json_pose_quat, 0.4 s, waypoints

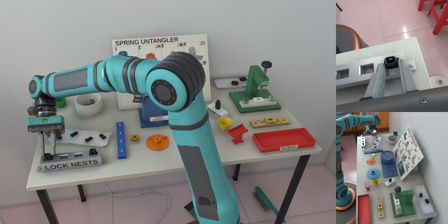R 468 476 61, -68 16 -71, 21 98 2, 24. Base. Camera -351 371 771, 74 -30 -60, -38 -93 0
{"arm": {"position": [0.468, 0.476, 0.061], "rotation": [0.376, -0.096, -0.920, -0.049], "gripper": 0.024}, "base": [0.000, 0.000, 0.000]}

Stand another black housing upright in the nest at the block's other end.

{"arm": {"rotation": [0.376, -0.096, -0.920, -0.048], "gripper": 0.039}}
